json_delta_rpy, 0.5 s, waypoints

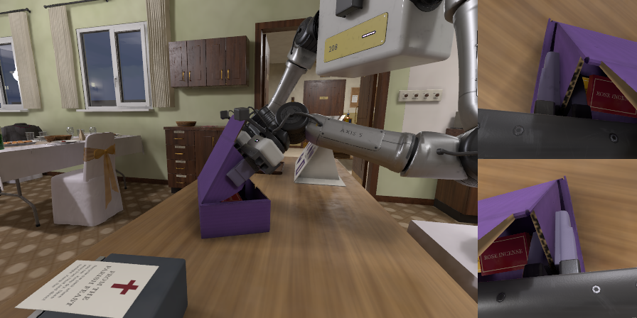R 420 -138 134, 75 -14 -65, -22 -98 -4, 2. L 454 72 134, 75 -9 -65, -10 -99 3, 2. Base. Camera 614 524 262, -34 -92 -18, -94 35 0

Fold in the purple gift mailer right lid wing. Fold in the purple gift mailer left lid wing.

{"right": {"position": {"x": -14.9, "y": 2.6, "z": -29.2}, "rotation": {"roll": -2.9, "pitch": -18.8, "yaw": 0.4}, "grip": 0.00}, "left": {"position": {"x": -15.7, "y": 2.8, "z": -29.3}, "rotation": {"roll": -3.1, "pitch": -19.0, "yaw": 0.4}, "grip": 0.00}, "base": {"forward": -0.1, "left": 0.0, "turn_left": 0.0}}
